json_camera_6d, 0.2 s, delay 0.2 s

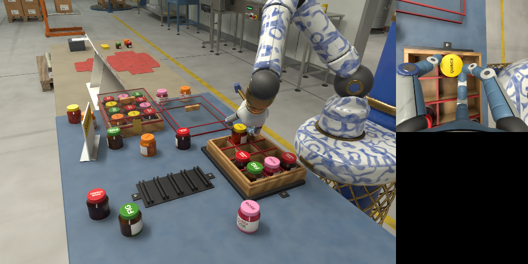R 159 -14 947, -1 40 92, 100 3 0, 25, tips 0 -49 146, 6 4 145, -5 4 146. Base. Camera 545, 2 -87 -49
{"arm": {"position": [0.159, -0.014, 0.947], "rotation": [0.031, -0.916, 0.399, 0.999, 0.034, -0.001], "gripper": 0.025, "thumb": [0.000, -0.049, 0.146], "index": [0.006, 0.004, 0.145], "middle": [-0.005, 0.004, 0.146]}, "base": [0.000, 0.000, 0.000]}

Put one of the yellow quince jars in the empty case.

{"arm": {"position": [0.158, 0.004, 0.957], "rotation": [0.033, -0.916, 0.400, 0.999, 0.037, 0.000], "gripper": 0.025, "thumb": [0.000, -0.030, 0.143], "index": [-0.014, -0.008, 0.131], "middle": [0.014, -0.008, 0.131]}, "base": [0.000, 0.000, 0.000]}
